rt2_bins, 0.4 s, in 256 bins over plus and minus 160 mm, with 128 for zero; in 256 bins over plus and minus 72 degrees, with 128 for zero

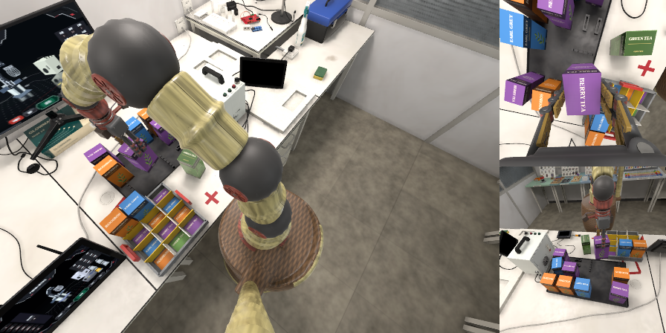R 630 22 274, 2 0 -100, -98 -18 -2, 63. Base. Camera 12 138 955, 23 -38 -89, -85 -53 0

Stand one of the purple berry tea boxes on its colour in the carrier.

0 67 177 153 128 128 108 140 128 128 128
